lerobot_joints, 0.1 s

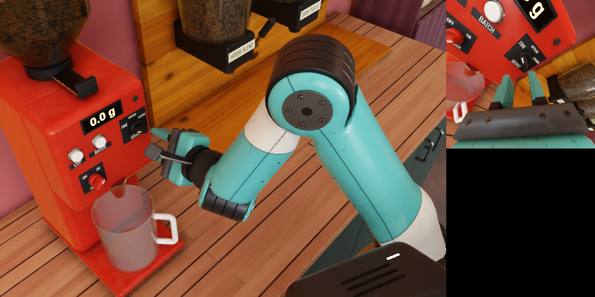R joints -32 28 137 54 -52 -5, 704 17 1275, 99 4 -15, 15 -54 83, 30. Torso joints 872. Camera 172 363 1863, 51 -50 -70, -70 -72 0
{"j1.pos": -32.3, "j2.pos": 27.8, "j3.pos": 137.4, "j4.pos": 53.6, "j5.pos": -51.9, "j6.pos": -5.4, "grip.pos": 32, "t1.pos": 871.9}

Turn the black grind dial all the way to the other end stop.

{"j1.pos": -34.9, "j2.pos": 30.5, "j3.pos": 136.3, "j4.pos": 63.1, "j5.pos": -53.1, "j6.pos": 1.0, "grip.pos": 32, "t1.pos": 871.9}
